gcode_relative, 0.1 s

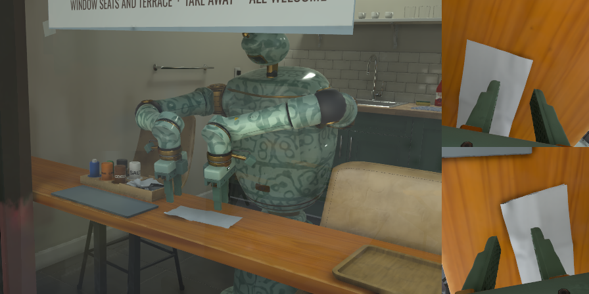R 548 -64 71, -19 -4 -98, -96 -22 19, 37. L 511 83 72, -18 -5 -98, 95 24 -19, 37. Base. Camera 1532 846 474, -78 -59 -19, -61 79 4

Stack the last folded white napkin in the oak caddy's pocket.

T1 G91 G1 X-1.9 Y-0.6 Z5.9 A0.5 B-2.8 C-1.2 S41.8
T2 G91 G1 X-4.4 Y3.1 Z7.2 A0.8 B-2.5 C0.0 S41.8
